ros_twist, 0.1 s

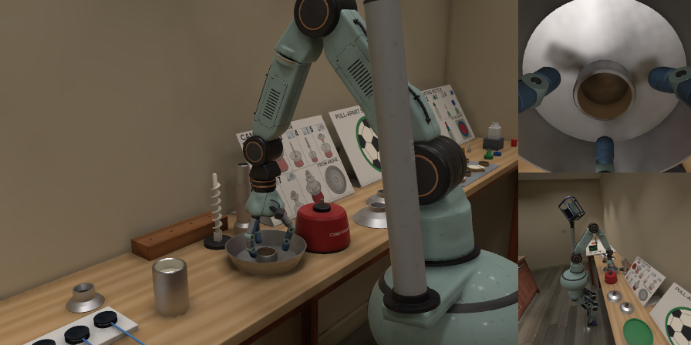R 365 29 841, 0 0 -100, 83 56 0, 80, tips 0 -48 146, 41 24 147, -41 24 147. Base. Camera -422 921 1369, 64 -72 -27, -75 -66 -3

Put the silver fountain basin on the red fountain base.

twist: {linear: {x: 0.001, y: 0.002, z: -0.055}, angular: {x: 0.00, y: 0.00, z: 0.00}}
gripper: {position: 0.080}
thumb: {thumb_x: 0.000, thumb_y: 0.000, thumb_z: 0.000}
index: {index_x: 0.000, index_y: 0.000, index_z: 0.000}
middle: {middle_x: 0.000, middle_y: 0.000, middle_z: 0.000}
cmd_vel: {linear: {x: 0.000, y: 0.000}, angular: {z: 0.00}}
